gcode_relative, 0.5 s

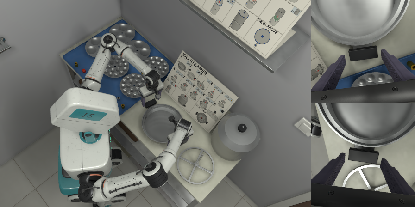R 502 -9 918, 0 0 -100, 94 35 0, 88. L 395 277 925, 0 0 -100, -93 -36 -1, 88. Base. Camera 214 -495 2394, 12 45 -88, 99 -15 6

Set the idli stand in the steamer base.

T1 G91 G1 X35.0 Y-38.7 Z81.3 A10.3 B3.0 C-3.9 S33.9
T2 G91 G1 X-0.8 Y-0.4 Z25.1
